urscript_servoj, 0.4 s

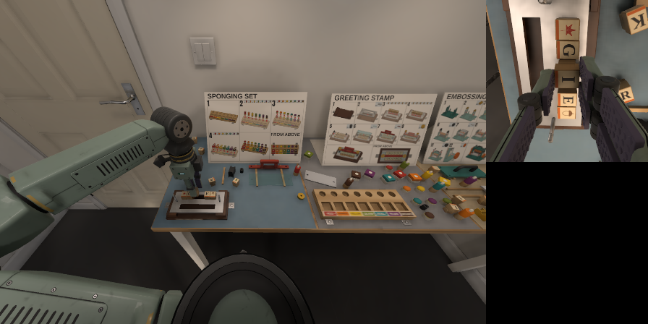R joints -92 106 81 126 71 89 -125, 557 166 83, -3 0 -100, 100 0 -3, 23. Torso joints 608. Base. Head 0 46. Camera 237 0 539, 70 0 -72, 0 -100 0
servoj([-1.6028, 1.8439, 1.4054, 2.1997, 1.2390, 1.5617, -2.1828])
rq_move(205)
set_torso([0.608])
set_base([0.000, 0.000, 0.0000])
set_head([-0.0005, 0.7991])

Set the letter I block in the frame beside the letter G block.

servoj([-1.5856, 1.8399, 1.4345, 2.1907, 1.2463, 1.5619, -2.1853])
rq_move(216)
